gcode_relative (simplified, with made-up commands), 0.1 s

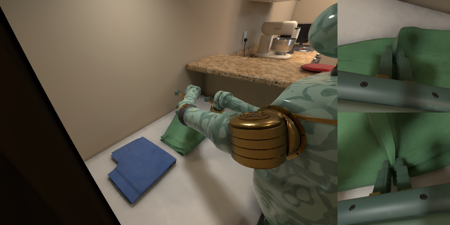R 545 56 50, 34 17 -92, 40 -92 -2, 11. L 736 146 50, 45 23 -87, 42 -91 -2, 7. Base. Camera -73 493 591, 81 -27 -52, -35 -94 -6

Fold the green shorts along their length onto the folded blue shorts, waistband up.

T1 G91 G1 X-1.1 Y-0.5 Z7.1 A0.4 B-0.3 C0.2 S5.1
T2 G91 G1 X-0.3 Y0.3 Z7.1 A0.4 B0.1 C-0.1 S4.3
